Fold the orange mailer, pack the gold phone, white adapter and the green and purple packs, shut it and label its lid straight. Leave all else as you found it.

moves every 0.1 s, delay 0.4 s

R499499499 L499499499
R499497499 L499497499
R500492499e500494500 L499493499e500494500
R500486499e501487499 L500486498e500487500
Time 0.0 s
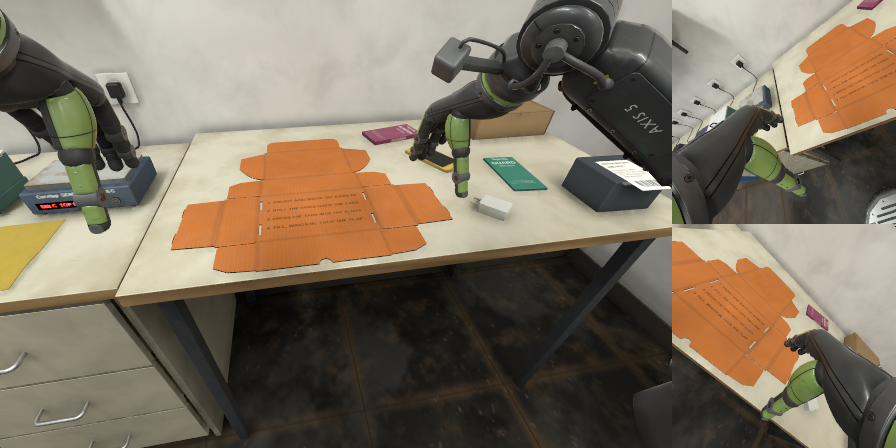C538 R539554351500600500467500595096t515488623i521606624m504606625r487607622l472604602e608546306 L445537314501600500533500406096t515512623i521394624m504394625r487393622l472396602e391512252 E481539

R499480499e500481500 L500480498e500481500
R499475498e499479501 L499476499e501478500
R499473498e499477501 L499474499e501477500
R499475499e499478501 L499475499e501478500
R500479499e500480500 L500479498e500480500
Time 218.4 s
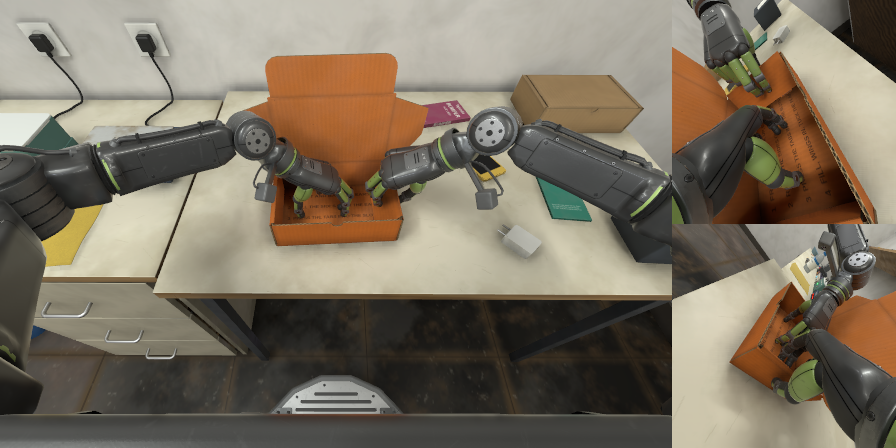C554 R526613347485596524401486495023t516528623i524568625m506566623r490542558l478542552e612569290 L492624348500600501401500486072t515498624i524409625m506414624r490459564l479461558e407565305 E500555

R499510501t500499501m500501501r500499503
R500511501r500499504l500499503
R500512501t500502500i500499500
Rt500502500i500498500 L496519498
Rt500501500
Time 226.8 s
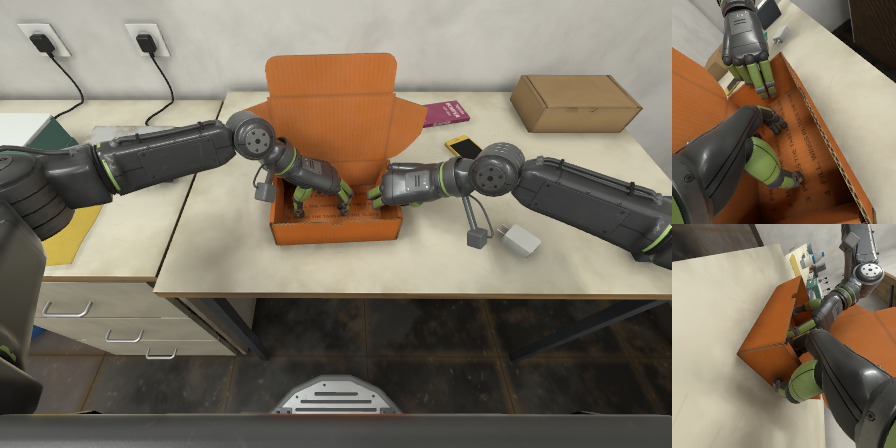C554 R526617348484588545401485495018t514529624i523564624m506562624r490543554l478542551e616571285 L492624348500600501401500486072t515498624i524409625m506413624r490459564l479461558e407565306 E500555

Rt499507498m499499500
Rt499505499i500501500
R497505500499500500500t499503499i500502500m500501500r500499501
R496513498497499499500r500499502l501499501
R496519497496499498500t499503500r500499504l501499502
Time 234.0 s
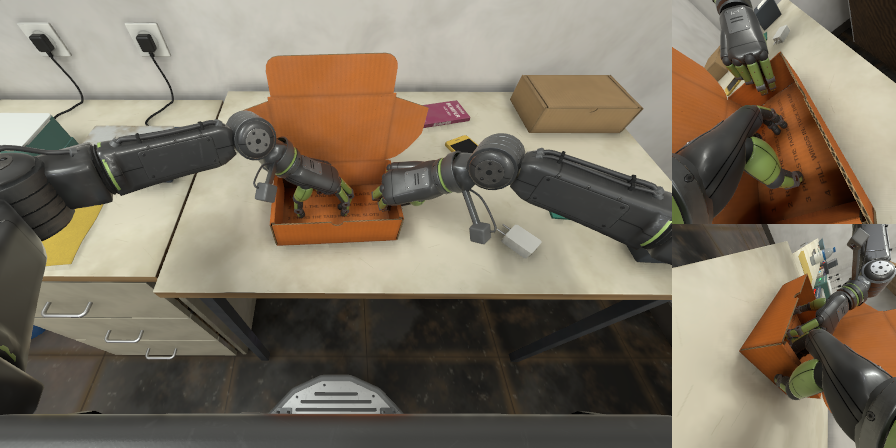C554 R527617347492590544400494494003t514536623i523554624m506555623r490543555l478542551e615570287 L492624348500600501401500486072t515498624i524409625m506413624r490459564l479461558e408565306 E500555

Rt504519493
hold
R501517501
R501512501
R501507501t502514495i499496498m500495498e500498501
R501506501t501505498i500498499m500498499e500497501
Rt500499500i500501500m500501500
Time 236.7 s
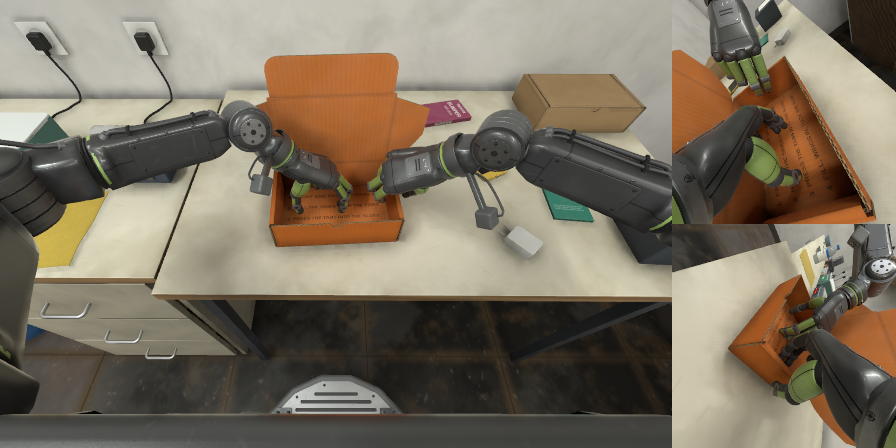C555 R528605346496591542400498495042t515518625i524576625m506576625r490542574l479539559e616564286 L491614346500600499401499486070t515495624i523410625m506411625r490459565l479461559e406560303 E500555

R534498498496518503500i500503499r500500498 L455489491500496500500
R532499501497518503500r500500498 L448495489500495500500
R530499504497518504500 L446496488500495500500
R527499509496518504500r500499499 L447496487499495500500e468496464
R525499514496518503500e503496495 L447497488499495500500
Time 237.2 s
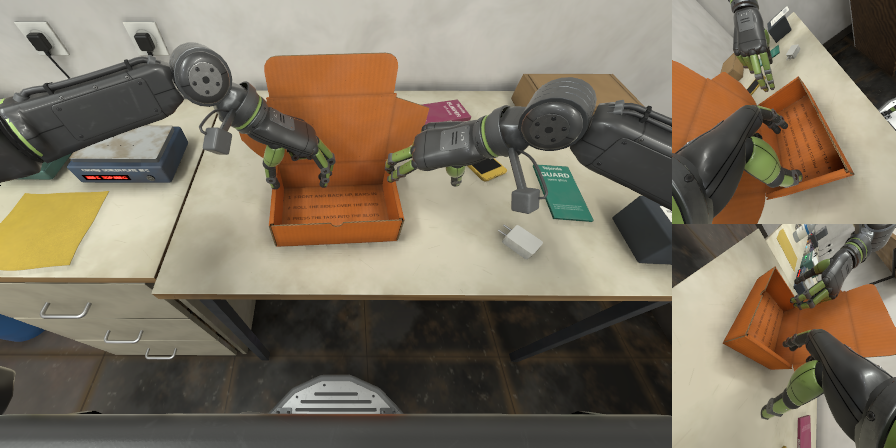C554 R540597345502593538402495517096t515488623i524604625m506606626r490541568l478539559e621560280 L480597344500600500402500482070t515496624i524411625m506411625r490460566l479461559e398552300 E500555

R522500521496518503500e499495503 L448496489500495500500
R519499526496519503500 L447496488500495500500
R516501529496518503500 L447498488499495500500
R515499531497518503500 L451496489500495500500
R515499532497518503500 L470497493
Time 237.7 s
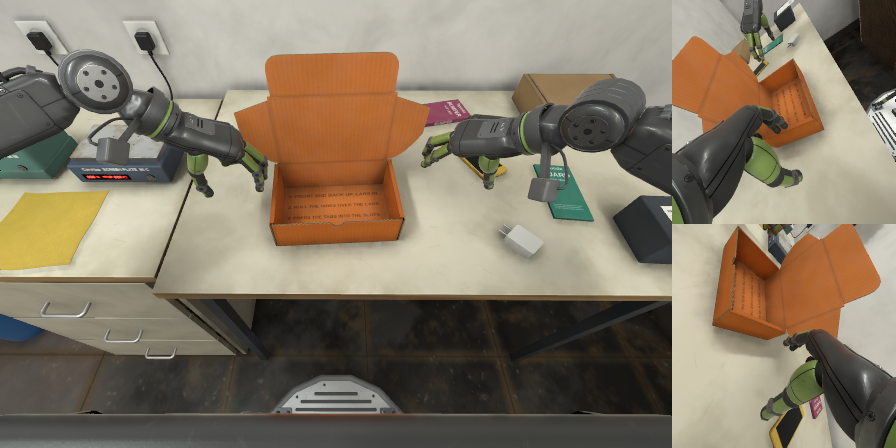C554 R556597350506595529413491549096t515488623i524606624m506606626r490540567l478539559e627558272 L452595338500600500404500473070t515496624i524411625m506411625r490460566l479461559e380551281 E500555

R516499532497518503500 L490498497
R516500533497518503500 L500499499
R516500533497518503500
R516499532497519503500
R515498531497519503500
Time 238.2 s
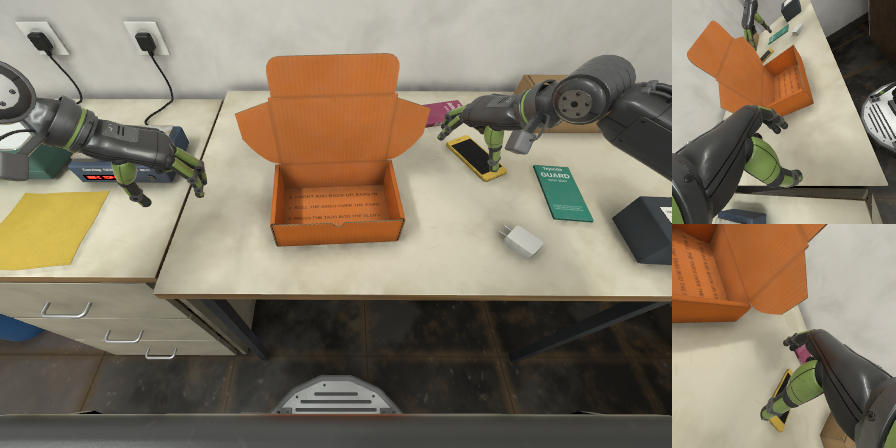C554 R565597367508598519435491576096t515488623i524606624m506606626r490540567l478539559e623558279 L431594333501600501406501466070t515496624i524411625m506411625r490460566l479461559e371550263 E500555

R515498531497518502500
R516498532497518502500
R516499533497518503500
R516499533497518503500e470492527
R515499532497518503500e465491528
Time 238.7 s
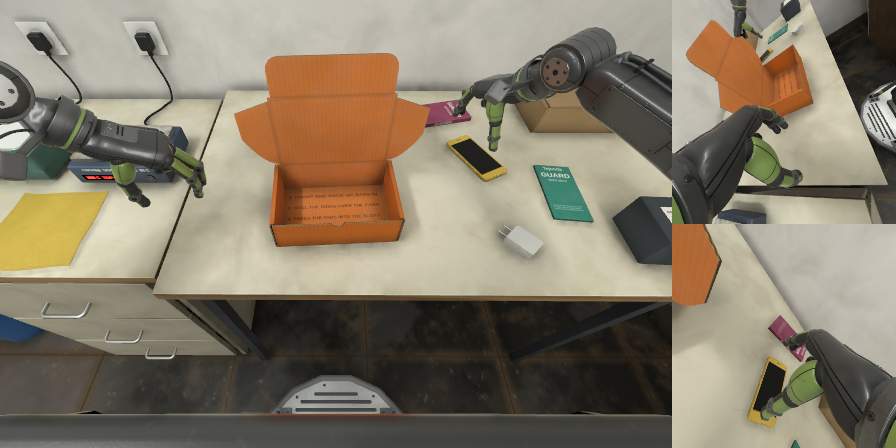C554 R572597385506599509465494594096t515488623i524606624m506606626r490540567l478539559e615559289 L431594332500600500406500466070t515496624i524411625m506411625r490460566l479461559e371550262 E500555

R514498529497517503500e461490527 L500499499
R509499517499511502500
hold
R502498499501500499500
hold
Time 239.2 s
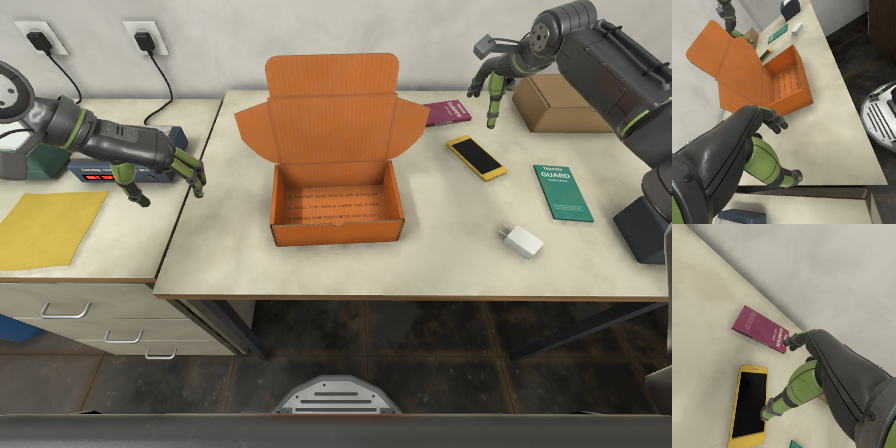C554 R581598404501600499501501600096t515488623i524606624m506606626r490540567l478539559e596555305 L431594332500600500406500466070t515496624i524411625m506411625r490460566l479461559e371550262 E500555

hold
hold
hold
R500499498 L501500499
R501499497 L502500499
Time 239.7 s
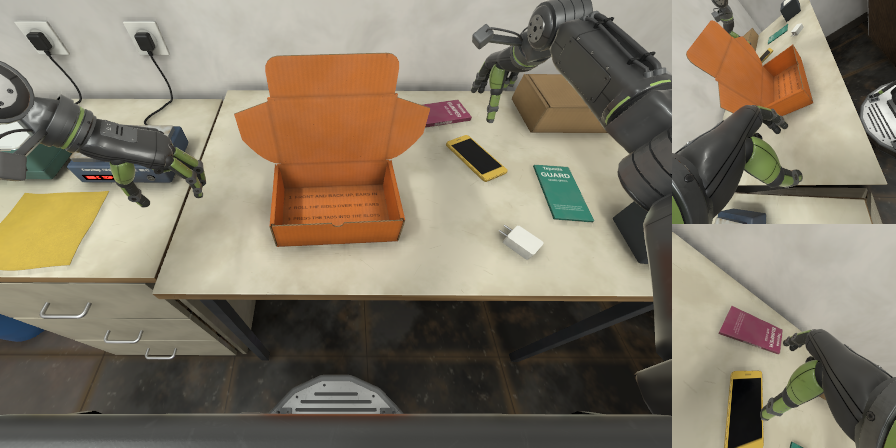C554 R582597406501600499504501600096t515488623i524606624m506606626r490540567l478539559e594554306 L430594332500600500406500466070t515496624i524411625m506411625r490460566l479461559e371550262 E500555

hold
hold
R500499498
hold
B500498502
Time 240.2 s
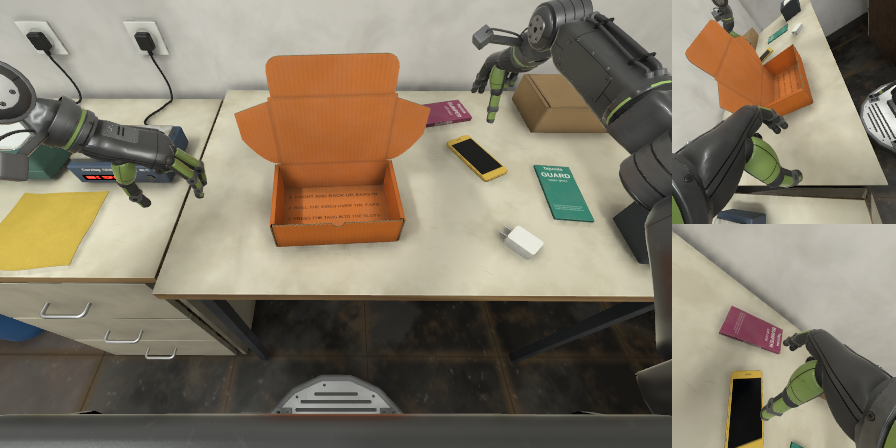C554 R582597405501600499504501600096t515488623i524606624m506606626r490540567l478539559e594554306 L431594332500600500406500466070t515496624i524411625m506411625r490460566l479461559e371550262 E500555

B502490510
B505476523
B508462537
B510451547
B512445553
B513444554
B512449551
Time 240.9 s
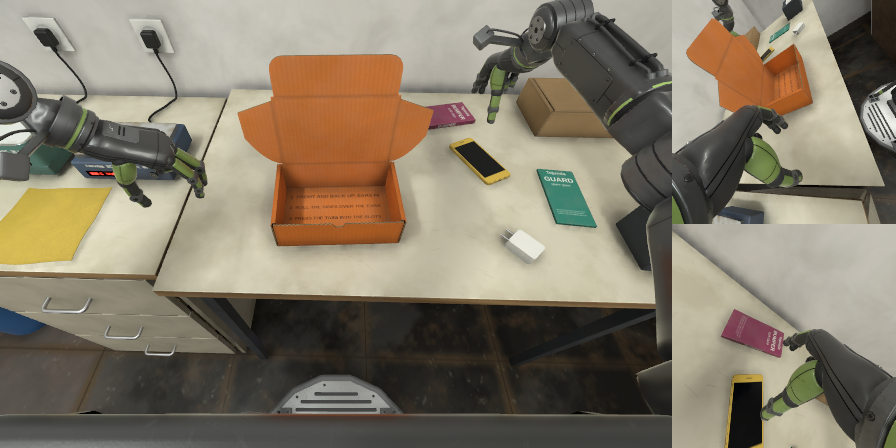C554 R583597405501600499504501600096t515488623i524606624m506606626r490540567l478539559e597554306 L432595333501600500406501466070t515496624i524411625m506411625r490460566l479461559e374550263 E500555

B510457544
R496497499 B507469532
B503483517
hold
hold
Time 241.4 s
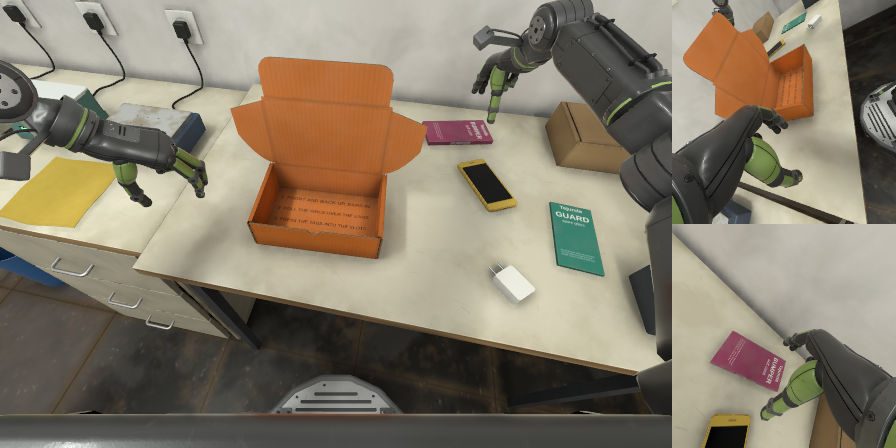C554 R582598405500600499504501600096t515488623i524606624m506606626r490540567l478539559e593554308 L430594333500600500406500466070t515496624i524411625m506411625r490460566l479461559e371550261 E500555

hold
hold
hold
hold
hold
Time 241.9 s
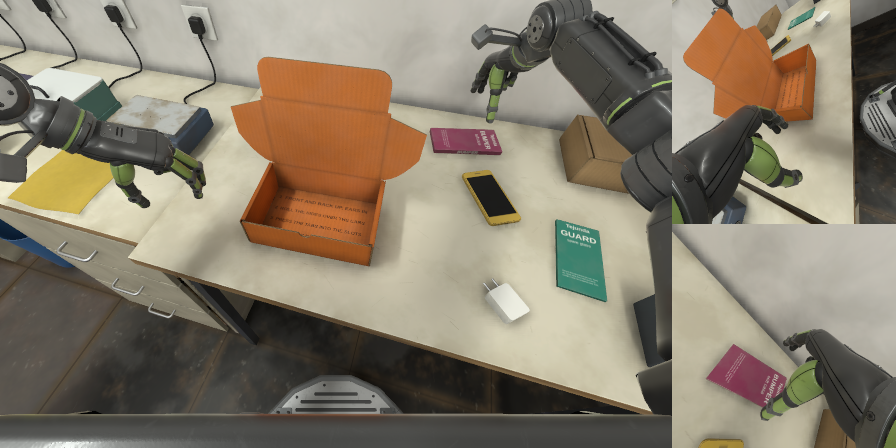C554 R582597405501600499504501600096t515488623i524606624m506606626r490540567l478539559e594554306 L430594332500600500406501466070t515496624i524411625m506411625r490460566l479461559e371550262 E500555

hold
hold
hold
R498520498
R496541498501501500500
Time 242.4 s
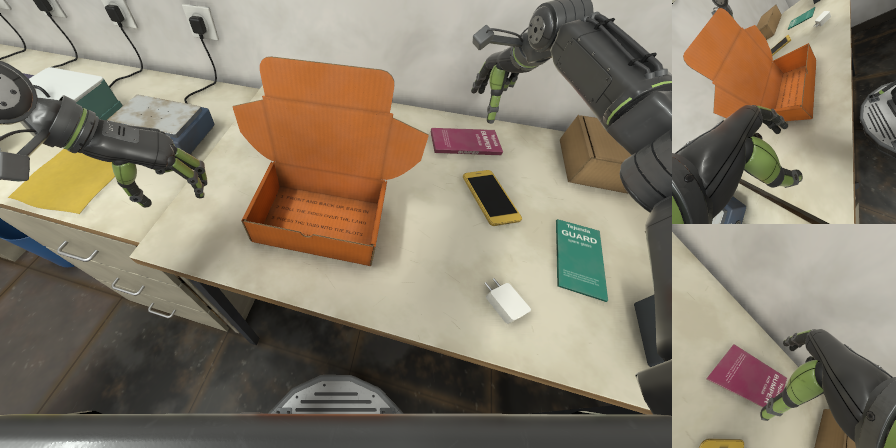C554 R582598405501600499504501600096t515488623i524606624m506606626r490540567l478539559e594554306 L431594332500600500406500466070t515496624i524411625m506411625r490460566l479461559e371550262 E500555

R497549498
R499542499501500501500
R500530498
R500519498501500500500
R500508498
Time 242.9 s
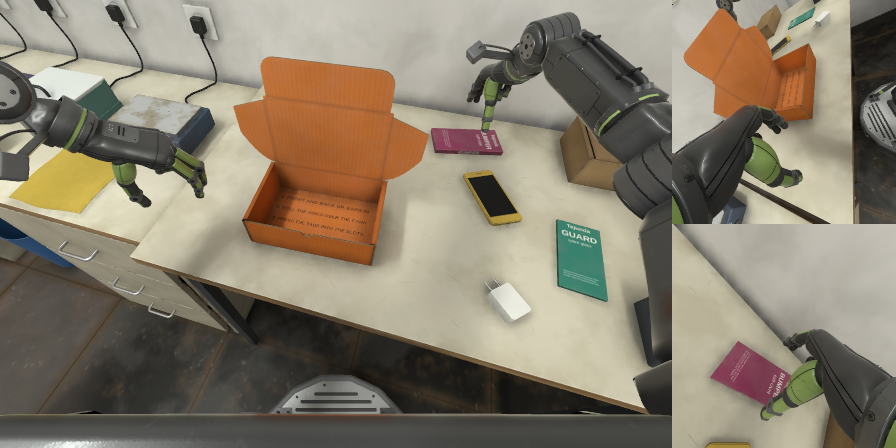C554 R581609405501600500505500600096t515488623i524606624m506606626r490540567l478539559e594561305 L431594332500600500406500466070t515496624i524411625m506411625r490460566l479461559e371550262 E500555

hold
hold
R501499499
hold
hold
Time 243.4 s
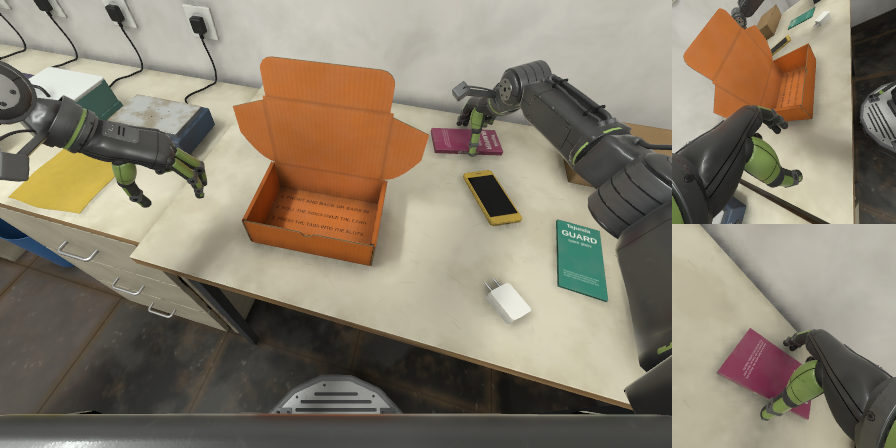C554 R581621405500600500505500600096t515488623i524606624m506606626r490540567l478539559e593566305 L431594332500600500406500466070t515496624i524411625m506411625r490460566l479461559e371550262 E500555

hold
R500501499
R500503499
R500504498
R500504498
R501504498
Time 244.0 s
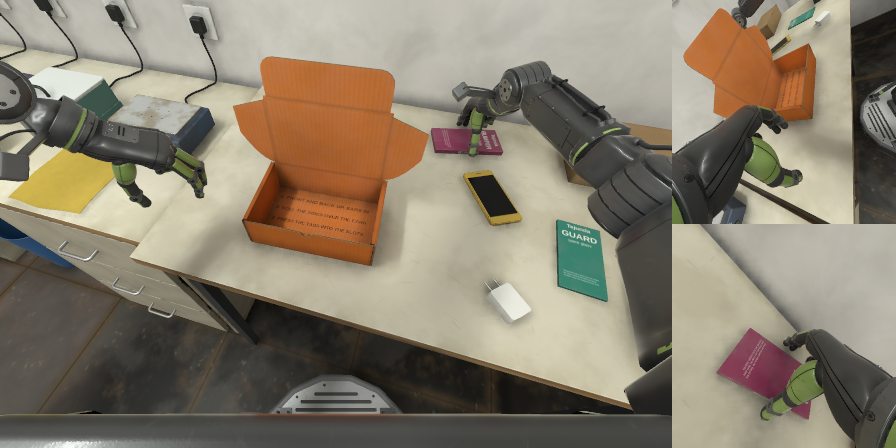C554 R581621405500600501505499600096t515488623i524606624m506606626r490540567l478539559e592566305 L431594332500600500406500466070t515496624i524411625m506411625r490460566l479461559e371550262 E500555

R500499499
hold
hold
R501499498
hold
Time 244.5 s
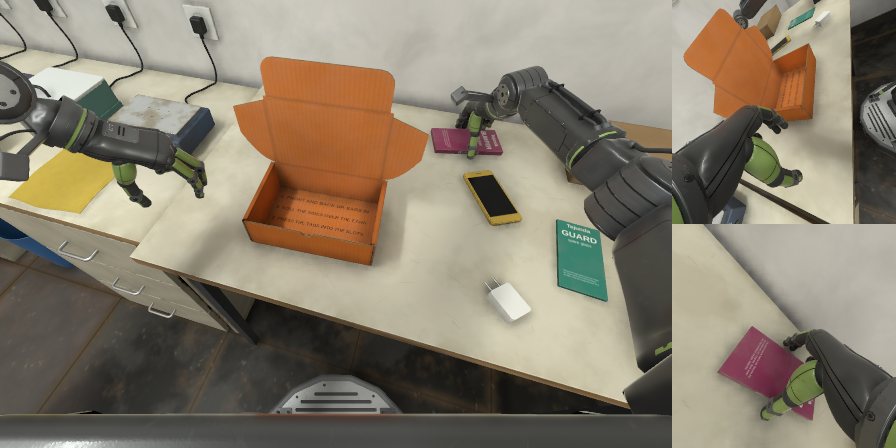C554 R581623405500600501505499600096t515488623i524606624m506606625r490540567l478539559e592567305 L431594332500600500406500466070t515496624i524411625m506411625r490460566l479461559e371550262 E500555

R501499498
Rt500501501i500499501m500498500
Rt500505501i500495501m500495500
R500498499m500495500
R500497499i500499500m500499500
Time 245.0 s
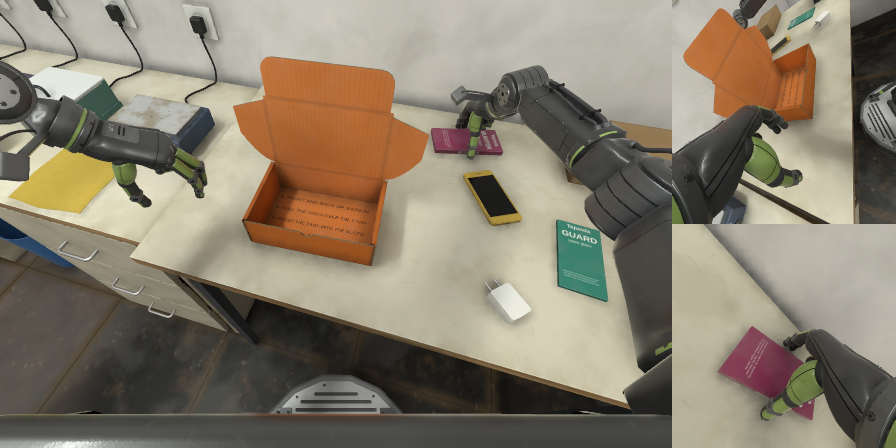C554 R581623405500600501505499600096t515488623i524606624m506607625r490540567l478539559e592567305 L431594332500600500406500466070t515496624i524411625m506411625r490460566l479461559e371550262 E500555

Rt499507502i500501500m500498501r500500499
R500500498t499500500i500506498m500498500
R501503498t500501500i500504499m500499500
R501504499t500502499i500500499m500496499
Rt500504500m500495500
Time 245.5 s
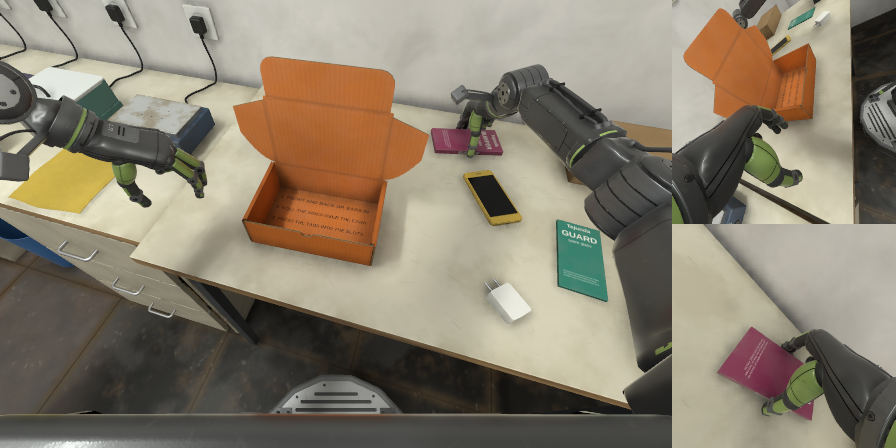C554 R581622405500600501505499600093t516493624i523598627m506603625r490540567l478539559e592567305 L431594332500600500406500466070t515496624i524411625m506411625r490460566l479461559e371550262 E500555

Rt500505500i500498499m500494500
Rt500505500i500496500m500494501
Rt500505500i500495500m500494501
Rt500499500i500499500m500494501
Rt500499500
